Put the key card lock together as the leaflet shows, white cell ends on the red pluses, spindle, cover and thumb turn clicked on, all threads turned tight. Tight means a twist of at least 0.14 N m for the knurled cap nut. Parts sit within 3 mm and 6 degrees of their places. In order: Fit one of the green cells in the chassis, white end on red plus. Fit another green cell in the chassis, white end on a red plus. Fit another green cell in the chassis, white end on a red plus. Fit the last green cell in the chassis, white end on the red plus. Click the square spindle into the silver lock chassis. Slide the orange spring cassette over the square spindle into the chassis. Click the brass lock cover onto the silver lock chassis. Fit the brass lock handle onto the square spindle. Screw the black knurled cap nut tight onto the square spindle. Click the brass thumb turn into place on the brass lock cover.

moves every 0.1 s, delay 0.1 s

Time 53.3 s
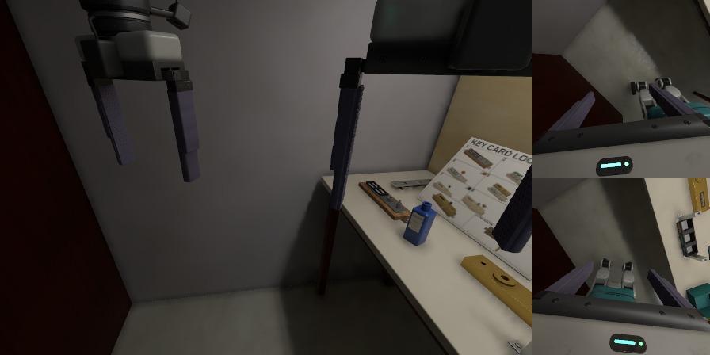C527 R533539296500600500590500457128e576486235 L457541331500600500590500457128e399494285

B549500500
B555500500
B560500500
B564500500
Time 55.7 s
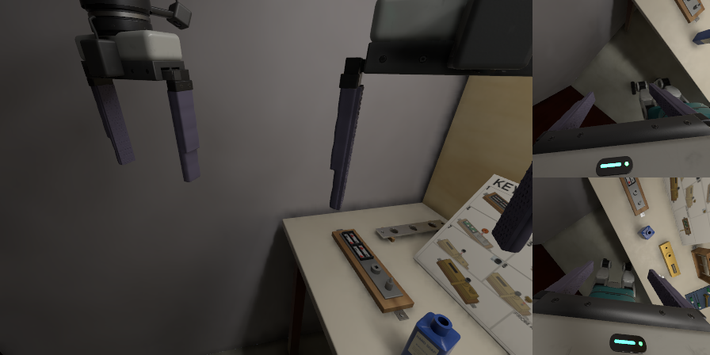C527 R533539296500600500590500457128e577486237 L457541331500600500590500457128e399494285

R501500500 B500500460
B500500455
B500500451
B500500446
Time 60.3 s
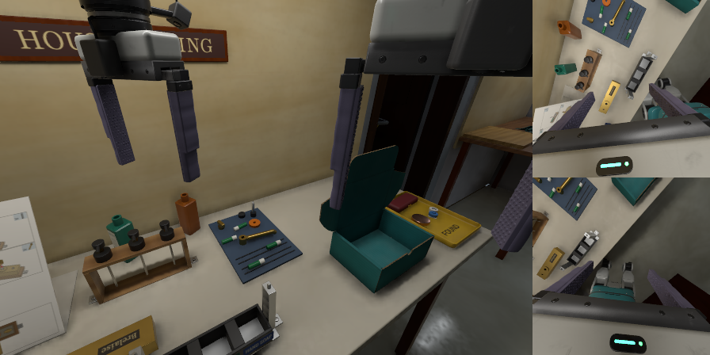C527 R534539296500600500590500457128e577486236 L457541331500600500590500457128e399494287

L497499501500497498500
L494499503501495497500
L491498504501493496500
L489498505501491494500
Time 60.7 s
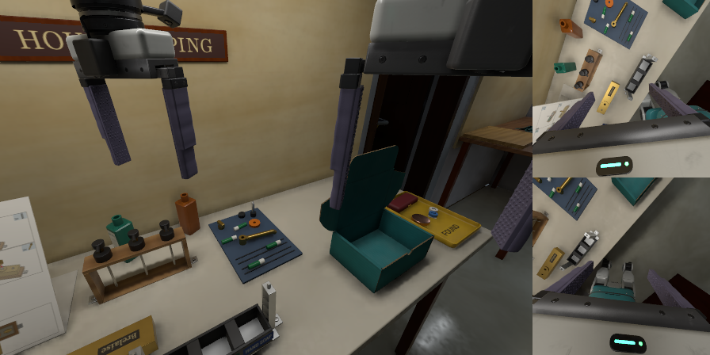C527 R533539296500600500590500457128e577486236 L455541332503600501592498462128e398495286

L487498506500489492500e485509492
L485498507500487491500
L484499508500485490500
L483501508499483489500
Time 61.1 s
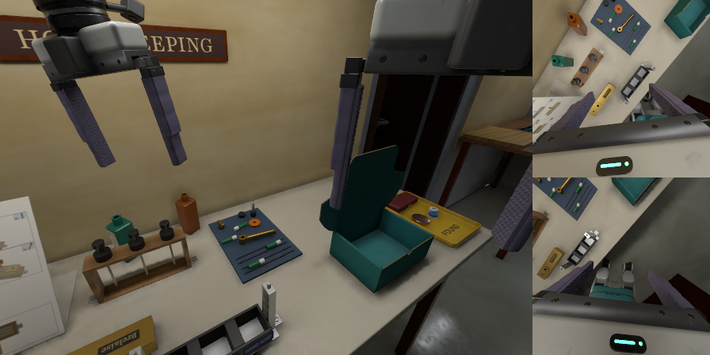C527 R534539296500600500590500457128e577486236 L449540335515599503597486479128e391499283

L483502509498482487500e479521492
L484504510497482486500e479524492
L486506510496482485500e479529495
L489508510494482483500e481533498
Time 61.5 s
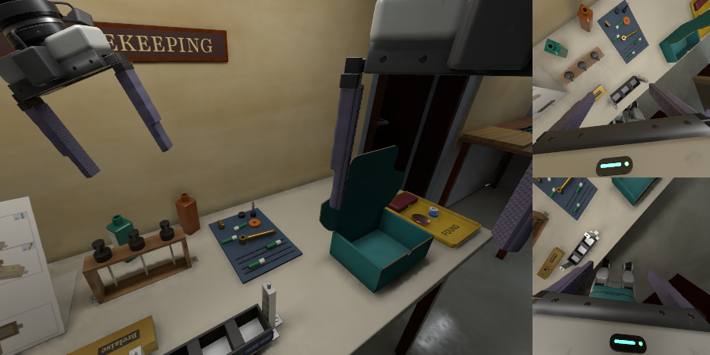C527 R533539296500600500590500457128e577486236 L442541339534594506594465506128e381510280

L493510511493482482500e483537500
L498512512491483482500e487540505
L505513513489485482500e491540508
L513513513488487482500e495541511
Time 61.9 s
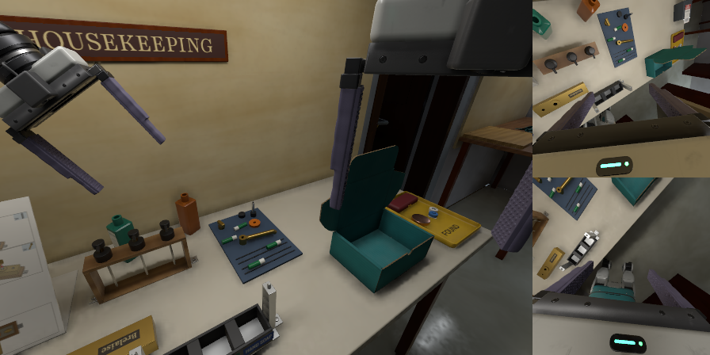C527 R534539296500600500590500457128e577486236 L440546344557582507575444535128e373526280

L521512513487489482500e500542517
L529510512485491482500e506541522
Re499500500 L538508511484494484500e512538526
L546505509484497486500e518533530
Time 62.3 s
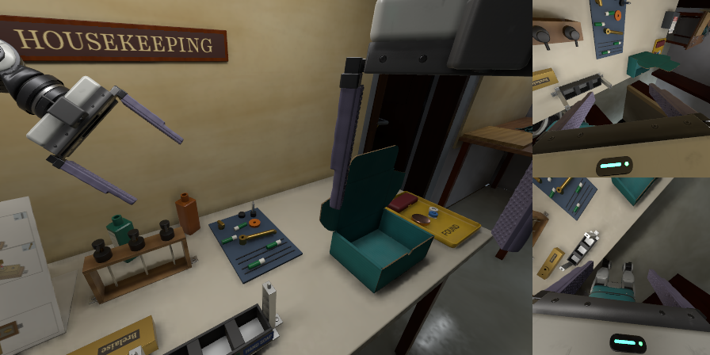C527 R534539296500600500590500457128e577486236 L450551349577564502551437558128e374544287

L553501506485500488500e524527533
L557502503485502492500e528520533
L558503500487504496500e532512534
L556507497490506500500e533504532
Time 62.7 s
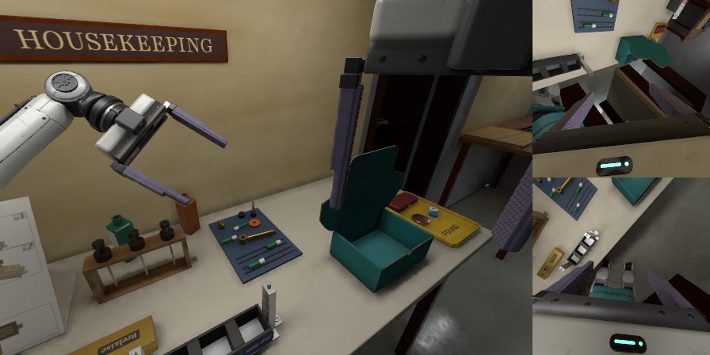C527 R533539296500600500590500457128e577486236 L474552351585551487543446572128e384557302

L551513495494507505500e532498528
L543519495497508508500e530492524
L535523495500508511500e527486520
L528525496502508513500e526484517
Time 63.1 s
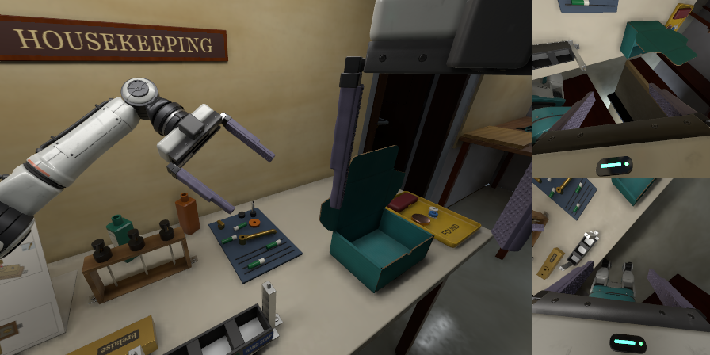C527 R533538296500600500590500457128e577486236 L495559349578556473556457571128e399556315

L523526498504507514500e525482515
L518525499505507514500e523481513
Re501501500 L512523501505506515500e523478510
L508520504506505515500e522475508
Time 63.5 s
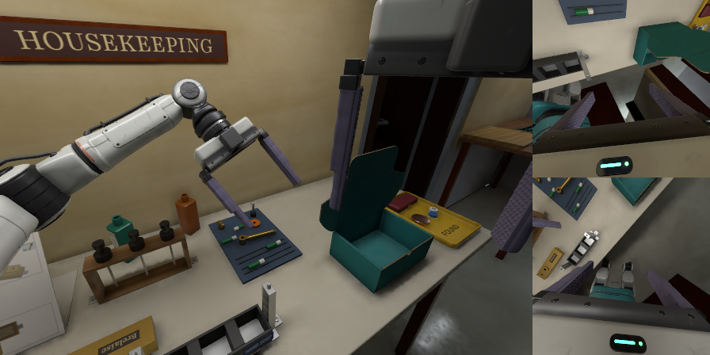C527 R534539296500600500590500457128e577486236 L504570348561573468572467561128e410549321

L504517506507504515500e521475506
L499515508508503516500e520475504
L495512510509502515500e517475502
L493508512509502514500e516476500
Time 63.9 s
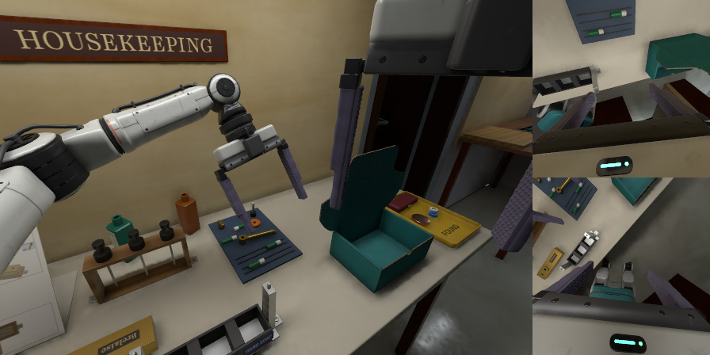C527 R534539296500600500590500457128e577486236 L505577351539588474582479553128e420538324

L490505514508501514500e516477499
L489502515508500513500e515477498
L488500515508500512500e512478496
L487498514508500511500e511481496
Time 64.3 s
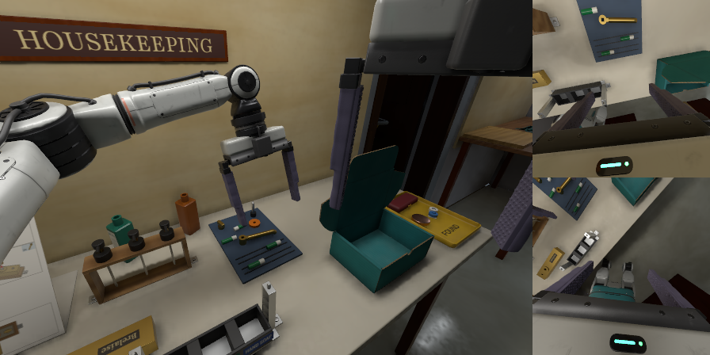C527 R533539296500600500590500457128e577486236 L501579357520597485586490550128e427527324

L487496513507499510500e509483496
L488494513506499508500e508485496
L489494511505499507500e507487496
L490495509505499506500e505490497
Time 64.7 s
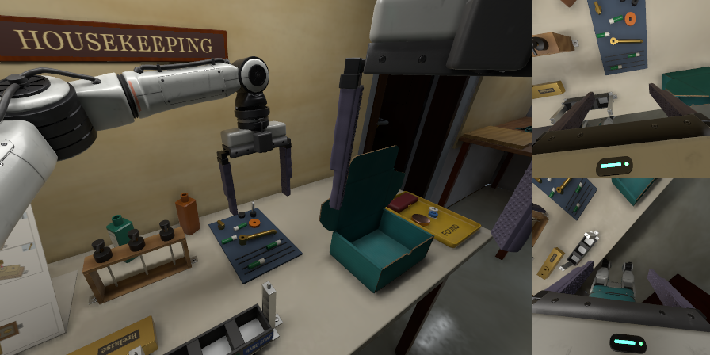C527 R533539296500600500590500457128e577486236 L496577363507600495586497550128e431520322

L492496507504499505500e504492497
L494496505503499503500e503494498
L497498503501500502500e503496499
L499499501
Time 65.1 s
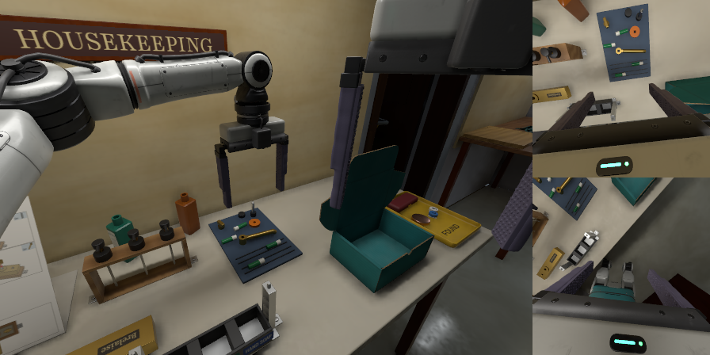C527 R534538296500600500590500457128e577486236 L493575366501600500586500552128e433516321

hold
hold
L500510500500500500460
L500521500500500500460
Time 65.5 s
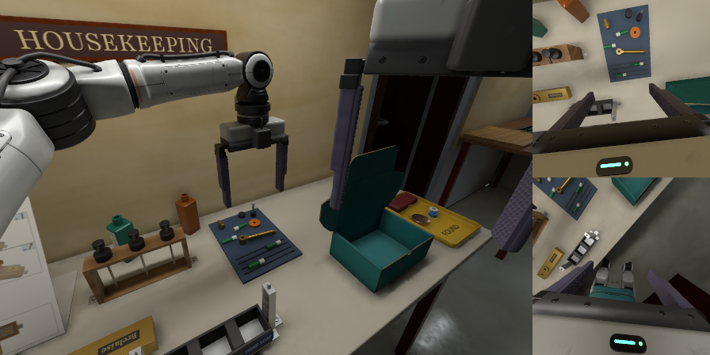C527 R534539296500600500590500457128e577486236 L492576366500600500586500551128e433516321

L500533500500499500460
L500542500
L500547500
L500547500501500500460e497516505
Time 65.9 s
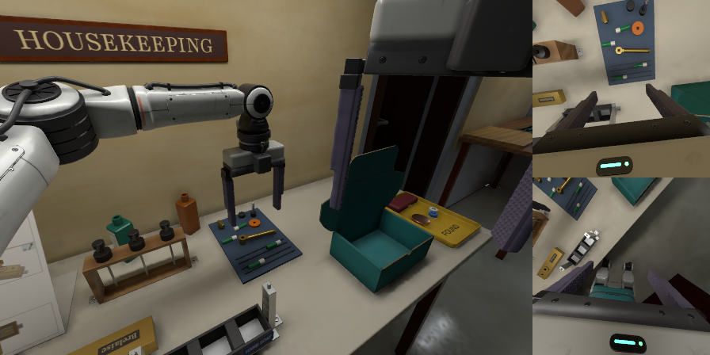C527 R534539296500600500590500457128e577486236 L492591366500600500586500552103e431521323

L500547500501500500474e498515504
L500546499e500517505
L500543499e500517504
L500538500e502516504
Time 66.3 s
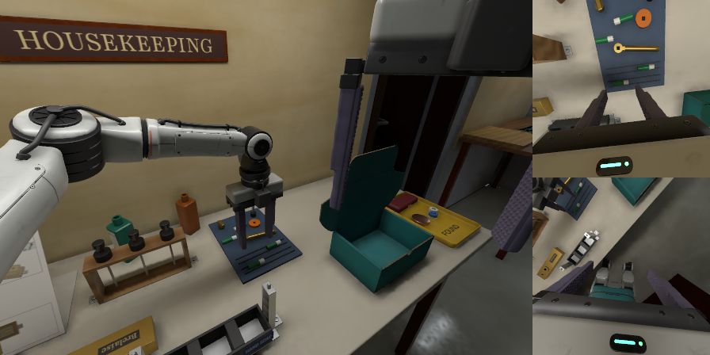C527 R534539296500600500590500457128e577486236 L492612365499600500586500552066e431529325

L501528500e503512503
L500519500
L500509500
hold
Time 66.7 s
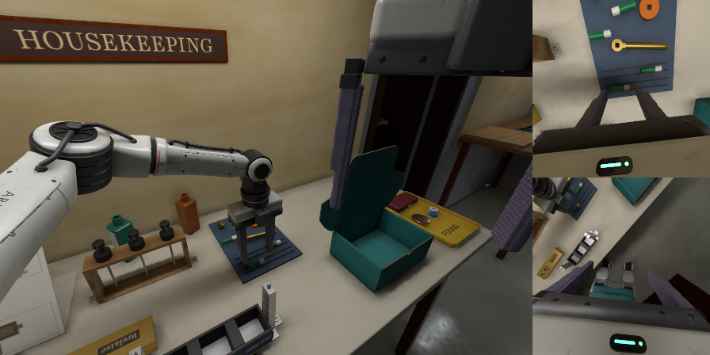C527 R534539296500600500590500457128e577486236 L492623365500600500586500552066e432534326

hold
hold
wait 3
L499507500
L499514500499501499500
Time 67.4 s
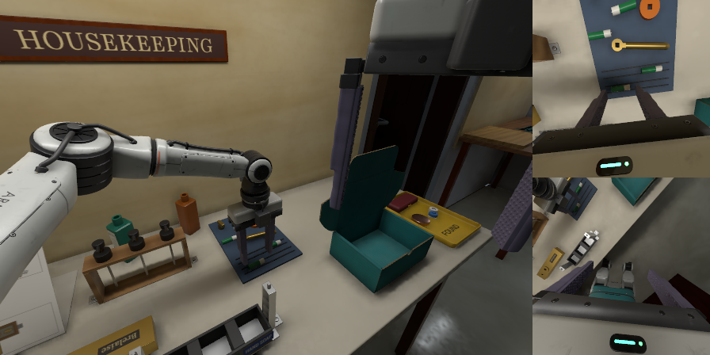C527 R534539296500600500590500457128e577486236 L493623365500600501586500552066e432535326

L499516500
L500513500500500500500
L500507500
hold
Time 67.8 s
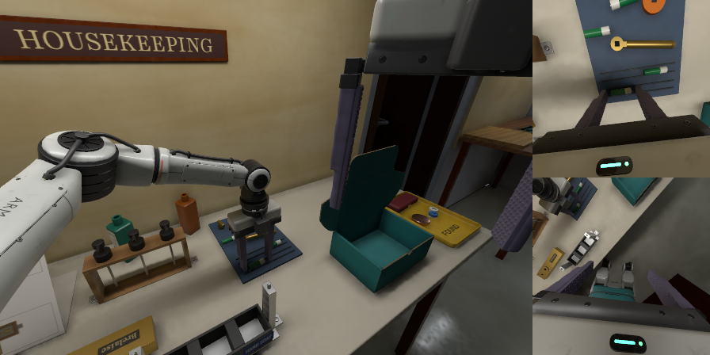C527 R534539296500600500590500457128e577486236 L492629365500600500586500551066e432538327

hold
L500500500500500500480
hold
hold
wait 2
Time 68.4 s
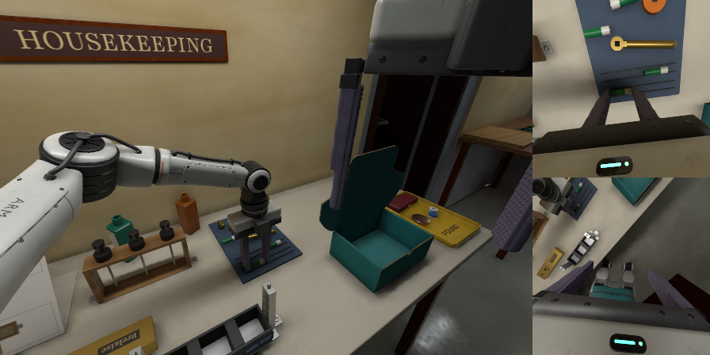C527 R534539296500600500590500457128e577486236 L492629365500600500586500551049e432538327

hold
L500498500
L500489500
L500476500
L497462500500501500500e494481496
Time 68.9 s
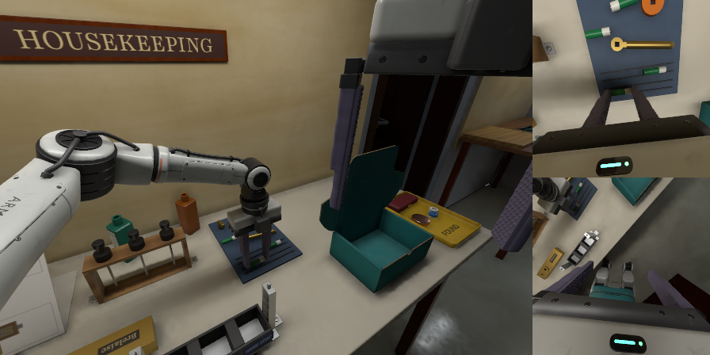C527 R534539296500600500590500457128e577486236 L492626365500600500586500551049e432537327

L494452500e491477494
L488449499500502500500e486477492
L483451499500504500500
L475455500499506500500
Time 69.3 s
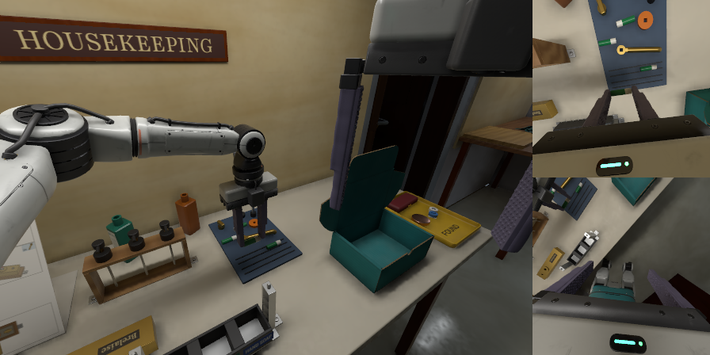C527 R533539296500600500590500457128e577486236 L488606365501600501587499549049e427528324

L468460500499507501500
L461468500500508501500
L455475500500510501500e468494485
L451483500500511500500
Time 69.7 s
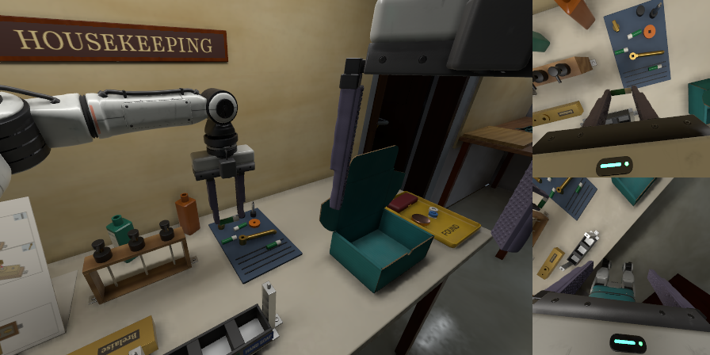C527 R534539296500600500590500457128e577486236 L473590365501600501592499538046e416524319

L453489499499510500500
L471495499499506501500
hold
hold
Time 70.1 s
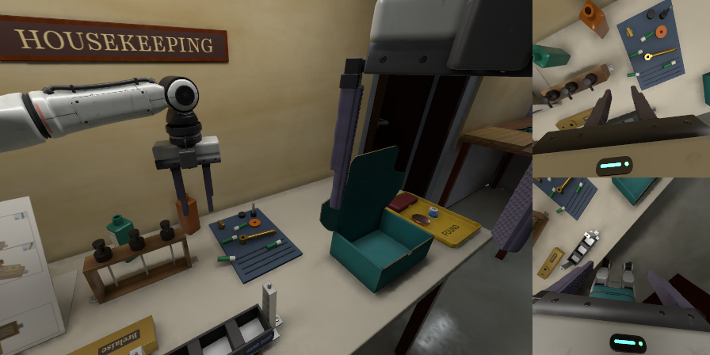C527 R534539296500600500590500457128e577486236 L458585365501600500596499527046e403525314

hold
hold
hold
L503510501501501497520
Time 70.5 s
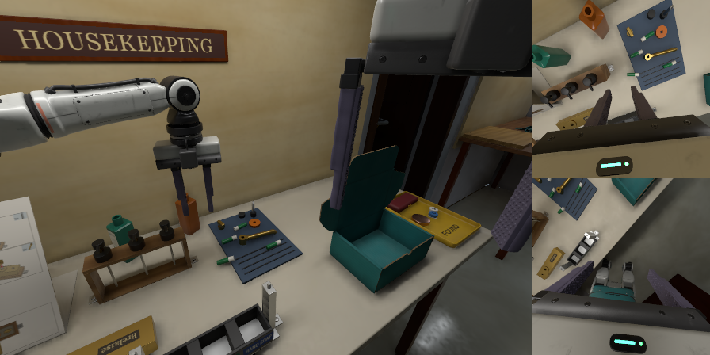C527 R534539296500600500590500457128e577486236 L458585365500600500596500527046e404524314

L506521503501503494500
L508531504502504492500
L510536504502504490500
L511537504502504490500
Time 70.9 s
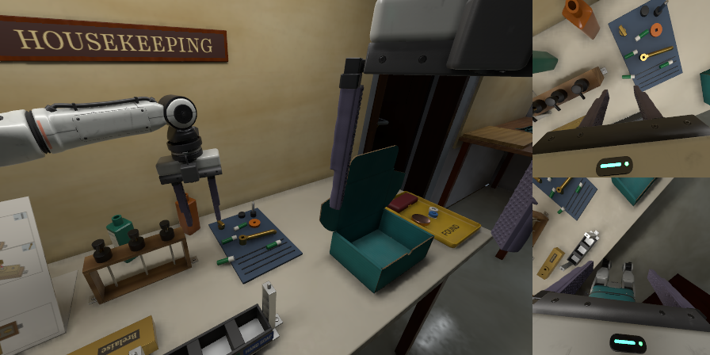C527 R533539296500600500590500457128e577486236 L461596367509600502597490523066e401529314

L510535504502503492500
L510534503502502494500e497510500
L509533503502502496500
L508531502501501497500
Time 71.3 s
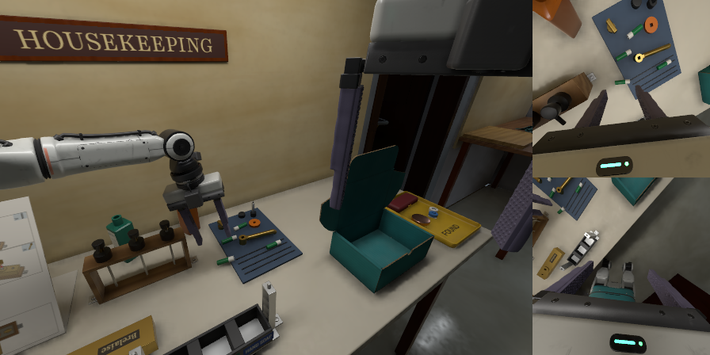C527 R534539296500600500590500457128e577486236 L465611368520598504596479518066e398536313

L507529502
L505524501
L504518501
L502510501
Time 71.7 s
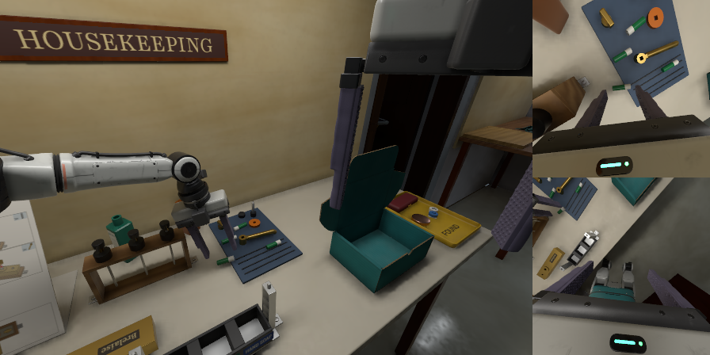C527 R534539296500600500590500457128e577486236 L468623369522597504596477518066e400540315

hold
hold
hold
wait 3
L502506500500501500500
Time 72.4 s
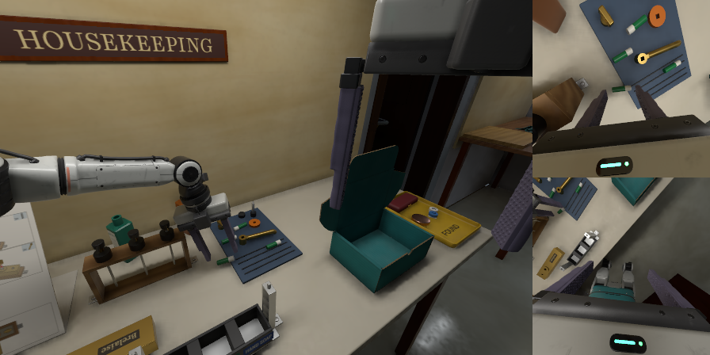C527 R534539296500600500590500457128e577486236 L468624369522597504596477518066e401540316

L504512500
L504514500500501500500
L503512500
L502507499
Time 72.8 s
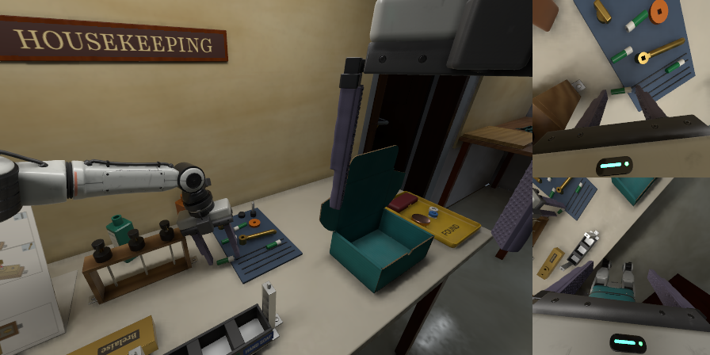C527 R533539296500600500590500457128e577486236 L470629369522597504596477517066e402542317

hold
hold
L500500501501500500479
hold
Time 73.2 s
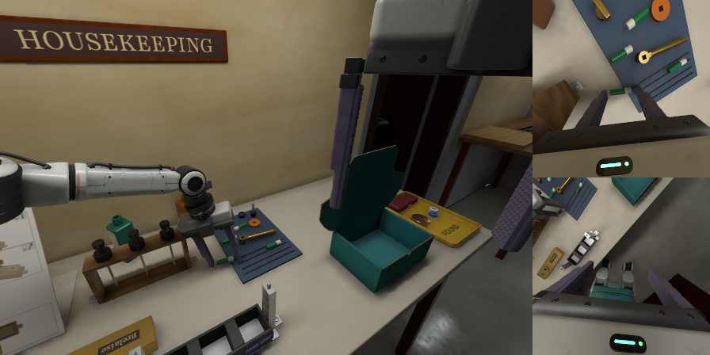C527 R534539296500600500590500457128e577486236 L470630369522597504596477516066e402542317

hold
hold
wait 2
L500497500
L500487499499500501500e502490500
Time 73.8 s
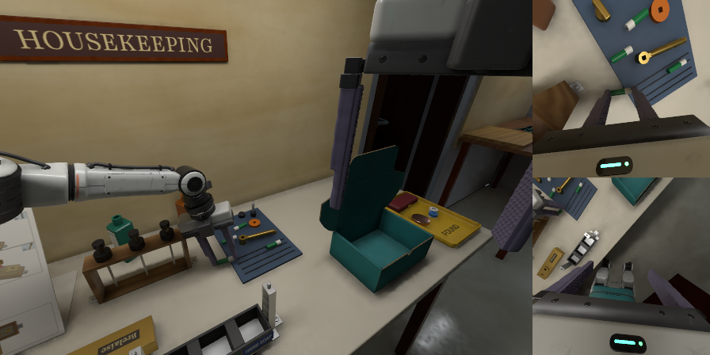C527 R534539296500600500590500457128e577486236 L470630369522597505596477516049e402542317

L499474499499500503500e503485500
L497460499499501505500
L494450499499501507500
L490447498498501508500
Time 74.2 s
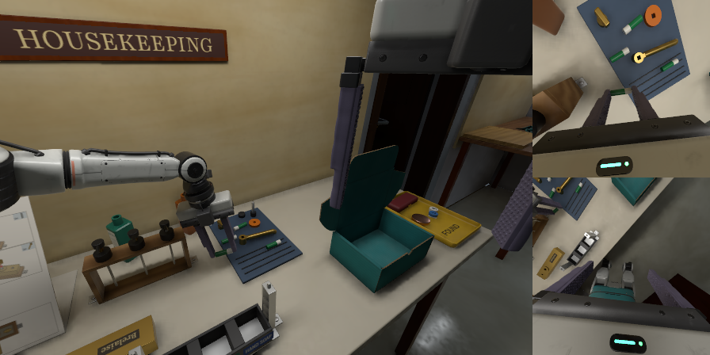C527 R534538296500600500590500457128e577486236 L469619369519598504597481516049e403537317

L486447496498502508500
L479450494499503508500e499479494
L473453493499504507500
L464461491499505506500
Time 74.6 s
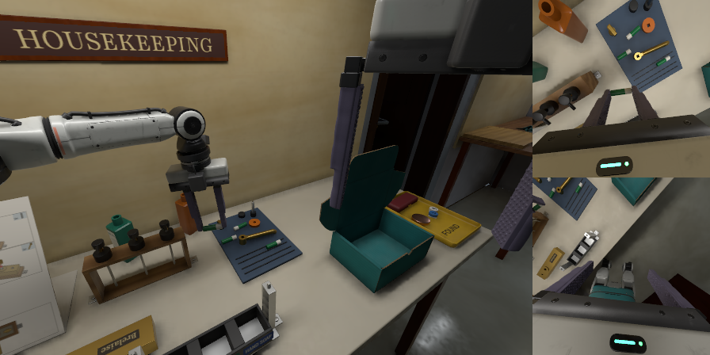C527 R533539296500600500590500457128e577486236 L463596367507600502599493513049e403529315

L457470489499506505500
L454482488499507503500
L455492488499507502500
L464498491499506501500
